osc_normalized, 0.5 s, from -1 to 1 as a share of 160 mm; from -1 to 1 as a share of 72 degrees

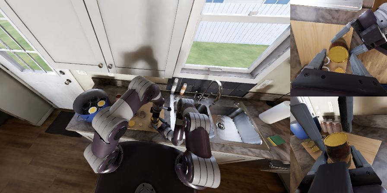R 382 -39 116, 68 68 -26, 71 -71 0, 75. L 393 -31 174, 1 0 -100, -99 11 -1, 75. Base. Camera 19 8 903, 62 8 -78, 12 -99 0

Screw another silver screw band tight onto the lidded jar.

[0.000, 0.000, 0.000, 0.000, 0.000, 0.000, -0.37, 0.044, 0.069, 0.078, 0.001, 0.001, 0.039, -0.66, 0.000, 0.000, 0.000]
